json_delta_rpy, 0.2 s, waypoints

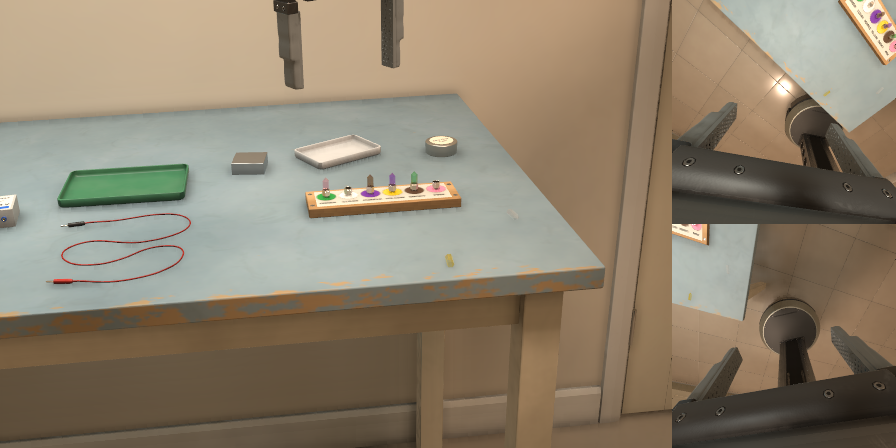R 385 -36 320, 0 0 -100, 0 -100 0, 110. L 479 404 265, 0 0 -100, 0 -100 0, 110. Camera -238 920 489, 75 -52 -41, -58 -81 -3

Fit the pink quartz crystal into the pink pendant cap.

{"left": {"grip": 0.64}}
